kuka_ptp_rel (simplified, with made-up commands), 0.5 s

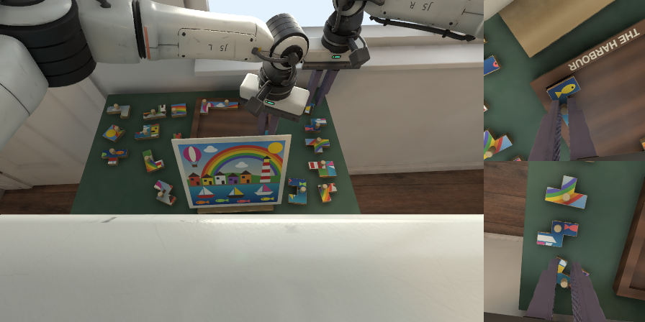R joints 91 29 -106 71 -84 76 -140, 565 -196 70, 0 0 -100, -2 100 0, 18. L joints 88 -2 -104 73 -88 77 -127, 454 -61 52, 0 1 -100, 38 93 1, 10. Torso joints 333. Base. Head 0 62. Camera 134 0 523, 47 0 -88, 0 -100 0

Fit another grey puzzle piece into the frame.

L: PTP_REL {A1 -0.41, A2 0.05, A3 -0.32, A4 0.20, A5 -0.37, A6 -0.43, A7 -0.28}
L: GRIP(0.0)
